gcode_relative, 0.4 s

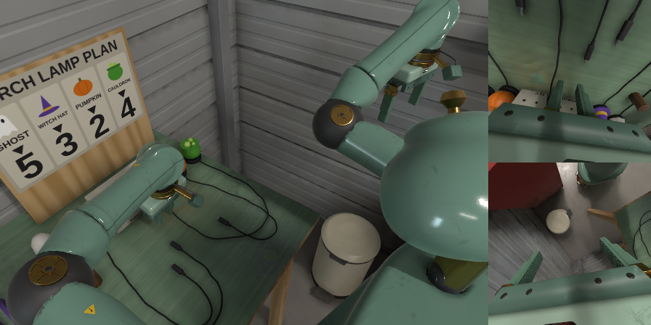R 405 -401 1112, 0 0 -100, 0 100 0, 110. L 608 160 918, 21 8 -97, -33 94 0, 24. Base. Camera 102 265 1551, 59 -41 -69, -58 -81 -2

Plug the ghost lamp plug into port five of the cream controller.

T2 G91 G1 X-51.0 Y6.5 Z-9.7 A0.9 B-2.0 C0.3 S24.0
